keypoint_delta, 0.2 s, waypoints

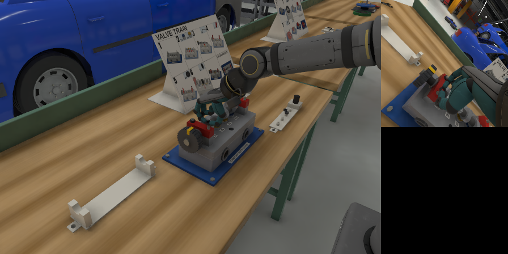R 57 398 609, 1 100 -1, -80 1 59, 3, tips 15 27 90, 15 49 91, 6 38 53. Base. Camera 1388, 2 56 83, 100 -3 0

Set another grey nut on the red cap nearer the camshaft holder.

R503501504492500493500501487t501505498i501495497m500500501 B500500500
